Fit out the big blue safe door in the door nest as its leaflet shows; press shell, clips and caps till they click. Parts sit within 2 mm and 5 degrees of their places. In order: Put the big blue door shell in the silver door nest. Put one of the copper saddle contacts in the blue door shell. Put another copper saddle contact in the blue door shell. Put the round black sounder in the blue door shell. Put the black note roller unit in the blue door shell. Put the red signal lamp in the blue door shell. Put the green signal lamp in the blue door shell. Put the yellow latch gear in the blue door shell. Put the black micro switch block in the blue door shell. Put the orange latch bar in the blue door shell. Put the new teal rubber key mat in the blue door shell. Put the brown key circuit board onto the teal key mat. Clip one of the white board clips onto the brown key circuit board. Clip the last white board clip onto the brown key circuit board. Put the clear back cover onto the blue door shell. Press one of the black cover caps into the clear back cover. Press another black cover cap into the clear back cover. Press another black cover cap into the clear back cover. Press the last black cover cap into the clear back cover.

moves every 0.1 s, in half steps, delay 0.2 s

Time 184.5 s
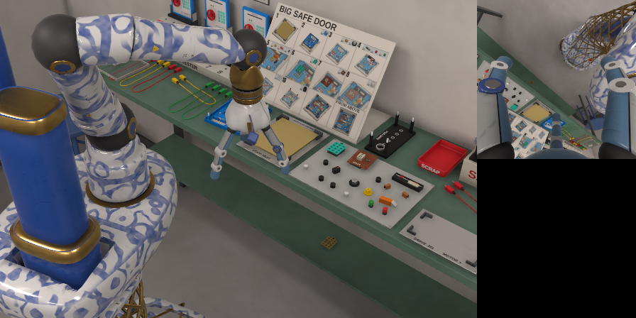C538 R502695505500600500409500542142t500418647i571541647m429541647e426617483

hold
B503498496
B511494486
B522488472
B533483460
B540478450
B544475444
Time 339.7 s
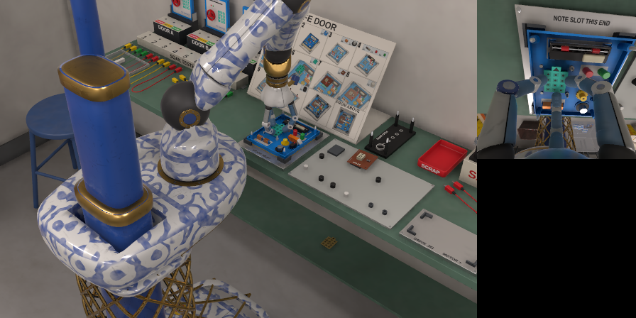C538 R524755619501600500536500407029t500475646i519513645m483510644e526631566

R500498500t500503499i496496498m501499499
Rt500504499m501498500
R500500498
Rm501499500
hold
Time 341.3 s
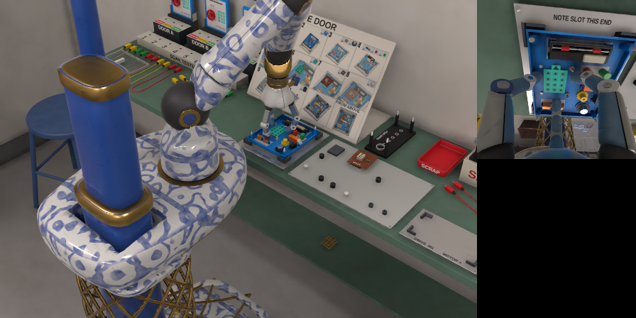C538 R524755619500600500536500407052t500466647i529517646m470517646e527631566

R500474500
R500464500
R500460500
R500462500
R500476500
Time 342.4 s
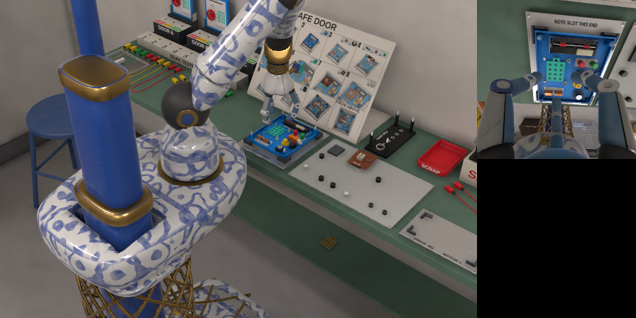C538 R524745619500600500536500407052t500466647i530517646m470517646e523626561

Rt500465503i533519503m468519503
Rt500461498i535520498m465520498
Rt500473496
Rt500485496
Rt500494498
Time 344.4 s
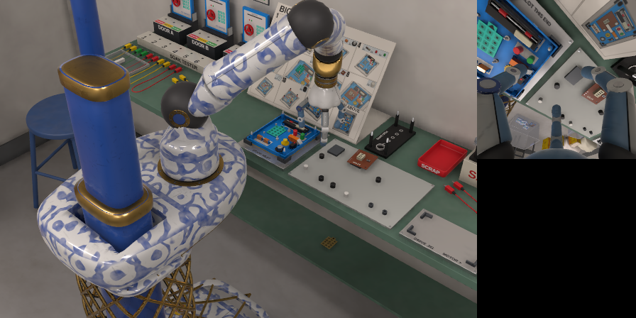C538 R557746602499600500588501453092t500442647i544525647m454527647e535637539

R592516452498426498500t500508500i490494488m510494491
R566534465498426498500t500509499i490494489m511494487
R539544480498432498500t500511493i491495493m510495490
R517538492500448498500t500512490i495497497m509495494
R504524498500466498500t500513488m503498498
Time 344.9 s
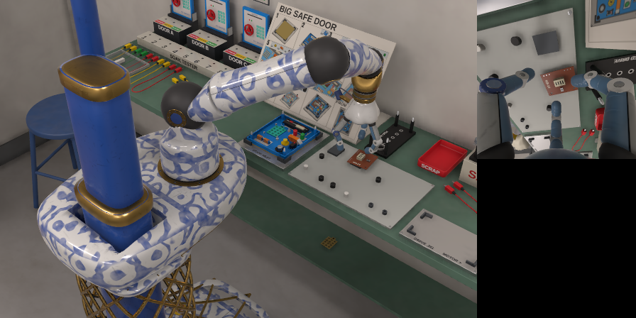C538 R578751590499600500599501517058t500455646i528516634m471517636e542651528

R500512500t500511492i497498500m504498500
Rt500509496m503498500
R500500502500500500500t500506498
Rt500495503i497499499m503498499
Rt500493502i499500500m501500500
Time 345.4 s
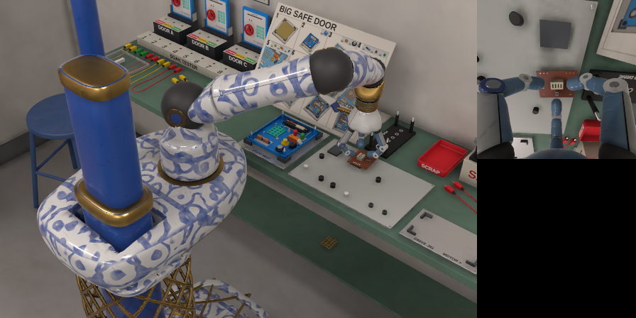C538 R580756589500600500593500537036t500473633i522512633m478513633e544657527

Rt500499499
R498504500i496498500m504498500
R498514502500498500500t500504498m504497500
R500518502i496497500m504497500
R502514502t500506500i496497500m504497500
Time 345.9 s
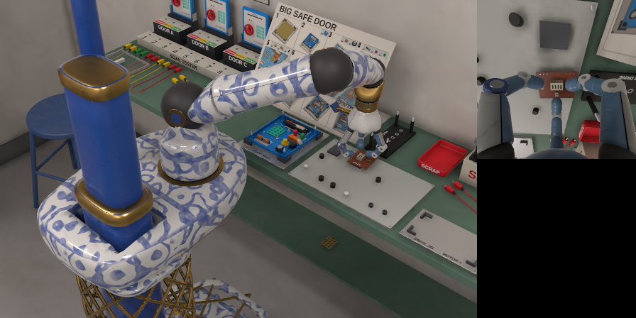C538 R580757589500600500593500537032t500471633i519511633m482511633e544657527

R500506500t500506500i496497500m505497500
Rt500506500i495498500
Rt500505500i495498500m505498500
Rt500505500i500501500m500500499
Rt500505500i501501500
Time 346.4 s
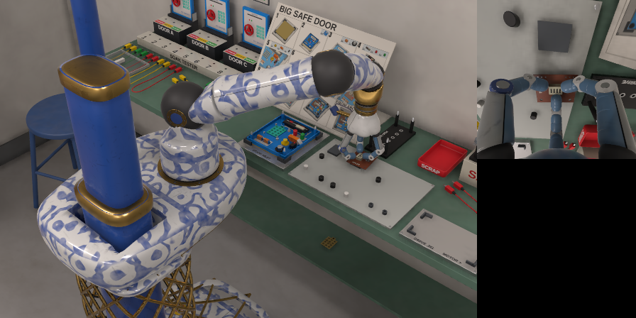C538 R580759590500600500593500538020t500478633i514508633m486507633e545658527

Rt500505499m500501499
Rt500501499i495497498m505498498
Rt500501498i493495496m507496497
Rt500501498i492495496
Rt500503497i492496495m508496495
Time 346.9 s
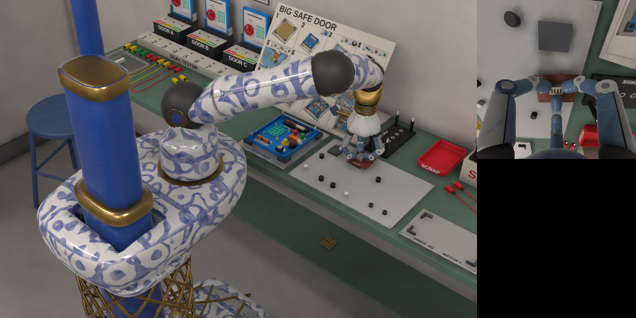C538 R580759590500600500593500538017t500482633i514508633m486508633e545658527

R500496500t500505497i491497495m509497495
R500488500
R498472502t500506497i490496494m510496494
R494452503t500506496i489496493m511496493
R470450517500502500500
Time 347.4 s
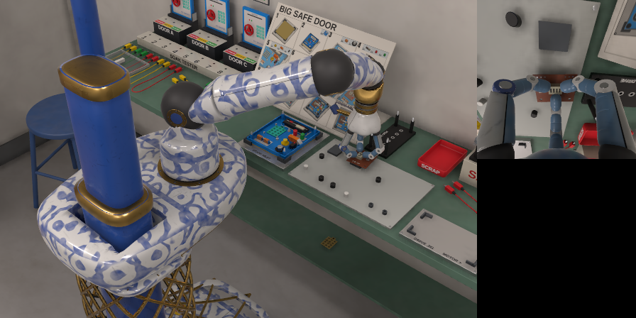C538 R580757590500600500593500538017t500481633i514507633m486507633e545658527

R438462533500504500500t500507496i488495492m513495492
R416478549500504502500t500508495i487494491m513495491
R407490552500504502500
R405498553500504502500
R405500551500504500500
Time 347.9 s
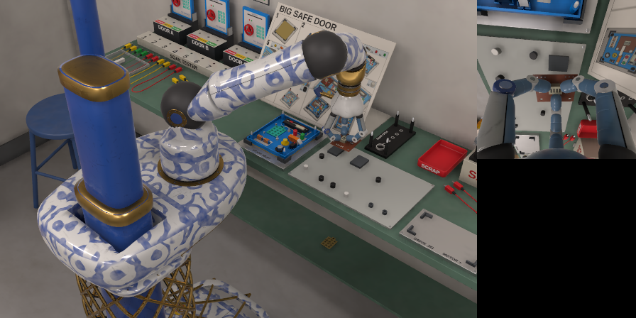C538 R566748597500600500593500536017t500481633i514507633m486507633e541649529

R405500551500504500500
R403498553502504502500
R405498553502504502500
R405500551500506502500
R414508546
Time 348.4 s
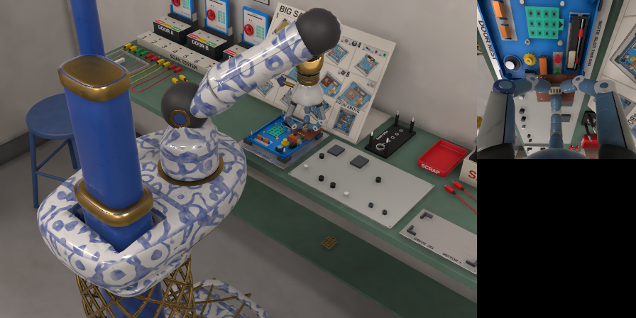C538 R541748611500600500595500532017t500481633i514507633m486507633e539642541

R427516540
R451520526502502502500
R474522515
R489518505
hold
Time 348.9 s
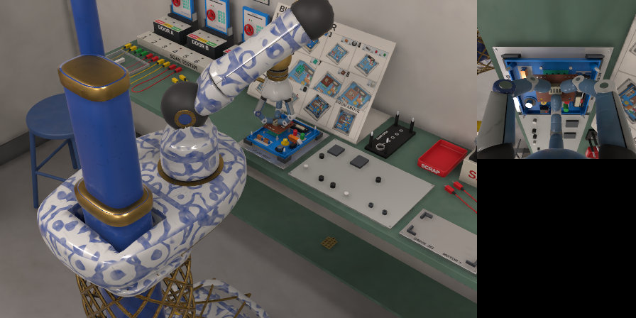C538 R523751621500600500596500529017t500481632i514507633m486507633e537641557

hold
Ri486495492m514495491
R502500500
R504504500
R504508500
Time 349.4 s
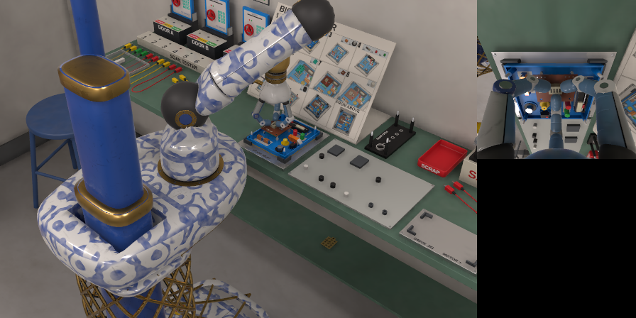C538 R523753621500600500596500529017t500482632i514508633m486507633e538642558

R502508502
R500508500
R500510500
R500510500
R500510500t500507496i486495490m514495490
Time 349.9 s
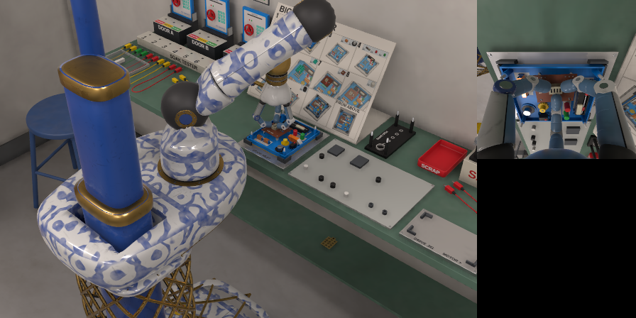C538 R523755621499600500596501529017t500482632i514508634m486508633e538643559

hold
hold
R500500500
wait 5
Rt500504498i492497495m508497495
R500498500500500498500t500501500i499500500m501500500
Rt500499500i501500500m499500500
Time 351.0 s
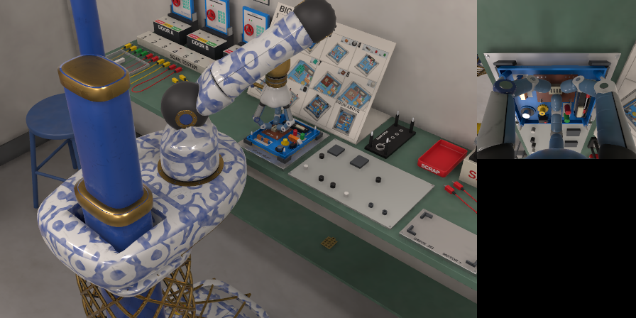C538 R523756622500600500596500529017t500482633i514508633m486508633e539644559

R500496500t500498500i502501500m498501500
R500492498t500497500m497501500
R502488496t500497500i504503500m496503500
R508478483500494500500t500499500
R516472464500486500500i502501499m498501499
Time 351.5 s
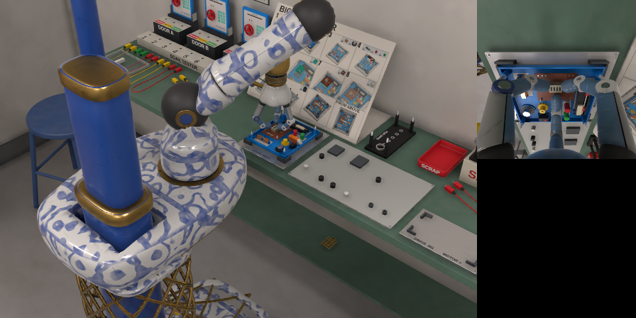C538 R523755621501600500596499529021t500479633i515509633m485509633e538643559

R530478433500480500500
R540488414500474502500t500501500
R547496403500472502500
R547498403498472500500
R546502401498472500500
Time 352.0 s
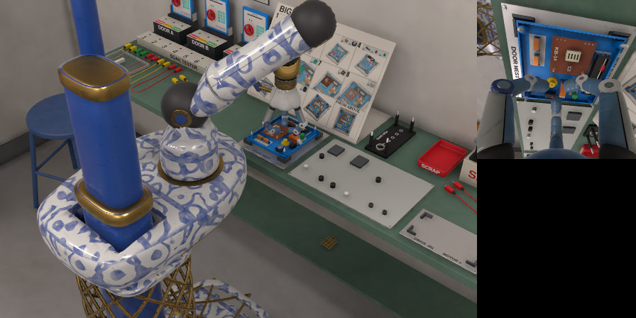C538 R530750607500600501590500544025t500479633i518510633m482510633e537639544

R543506406498470500500
R537520422498470500500
R527532443498472500500
R516536470500478500500
R505528489500484500500
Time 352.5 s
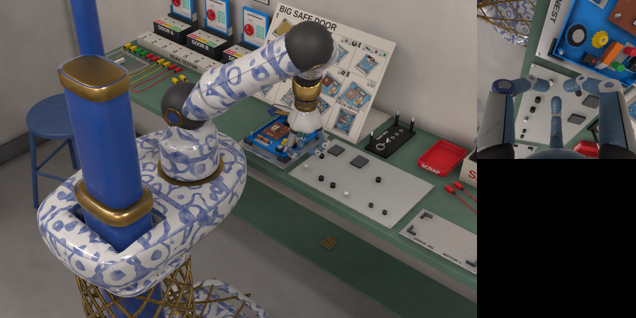C538 R541753584500600500575500566025t500480633i518510632m482510633e533639521

R500516500
hold
hold
hold
R500508500t500505500i496498500m504498500
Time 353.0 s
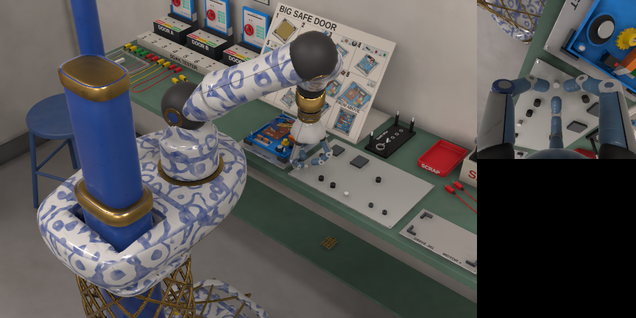C538 R542758581500600501569500573025t500480633i518510632m482510633e535644519

R500516500
R500516500t500505500i496498500m504498500
R500510500t500504500i496498500m504498500
Rt500504500i496498500m504498500
Rt500504500i496498500m504498500
Rt500505500i496497500m504497500
